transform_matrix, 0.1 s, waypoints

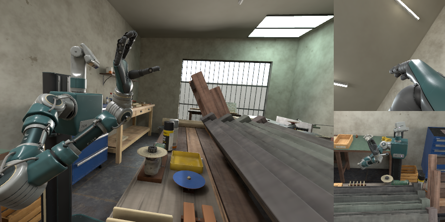R 512 -205 477, 81 0 58, -54 -39 75, 96, tips 15 -12 123, 21 106 124, 4 106 125, -13 107 122, -28 104 102. Base. Camera 712 -645 354, -26 96 -11, 96 27 7
matrix: -0.232 -0.535 0.812 0.512 0.920 -0.393 0.003 -0.205 0.317 0.748 0.583 0.477; gripper: 0.096; thumb: 0.015 -0.012 0.123; index: 0.021 0.106 0.124; middle: 0.004 0.106 0.125; ring: -0.013 0.107 0.122; little: -0.028 0.104 0.102
base: 0.000 0.000 0.000

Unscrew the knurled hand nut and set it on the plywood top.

matrix: -0.289 -0.545 0.787 0.494 0.943 -0.302 0.138 -0.179 0.163 0.782 0.601 0.487
base: 0.000 -0.001 0.000
